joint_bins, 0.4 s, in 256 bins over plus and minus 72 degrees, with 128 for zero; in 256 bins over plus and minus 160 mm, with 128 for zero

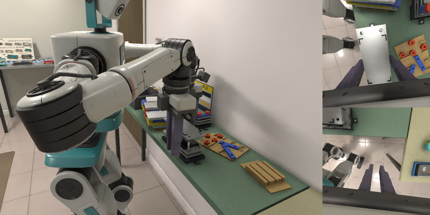R joints 86 85 -71 134 -80 101 35, 300 -335 176, 0 0 -100, 26 -97 0, 20. L joints 90 2 -89 92 90 -91 20, 383 -66 113, 0 0 -100, 94 35 0, 81. Torso joints 345. Base. Camera 211 -837 500, 10 92 -37, 100 -9 2

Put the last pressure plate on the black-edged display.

128 128 128 128 128 128 128 39 126 128 127 128 126 129 128 149 128 128 128 128
